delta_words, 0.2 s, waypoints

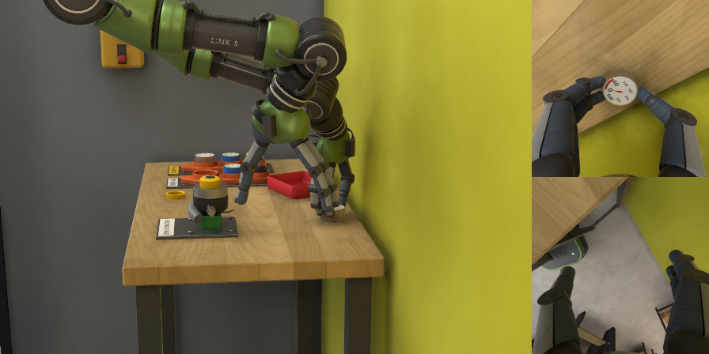R 26 343 1302, 6 100 0, 90 -6 -43, 126, tips 0 -75 146, 12 74 147, -12 74 147. L 127 453 1656, -1 100 -1, 58 1 82, 42, tips 0 31 145, 12 -28 146, -12 -28 146. Base. Camera 481, 0 23 97, 100 1 0

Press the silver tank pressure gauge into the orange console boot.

R right 0 L right 1 up 1 away 1 tipaway 0 close 16t500475492i500519495m500518495 B500500500
